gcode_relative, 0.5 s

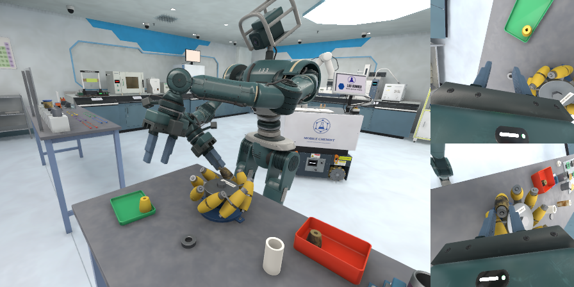R 432 191 117, -39 60 -70, 5 78 63, 29. L 681 256 216, 35 2 -94, -90 -29 -34, 45. Base. Camera 826 762 424, -52 -80 -31, -84 54 3

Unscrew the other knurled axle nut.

T1 G91 G1 X0.2 Y0.1 Z-0.2 A-31.2 B21.3 C-44.7 S29.2
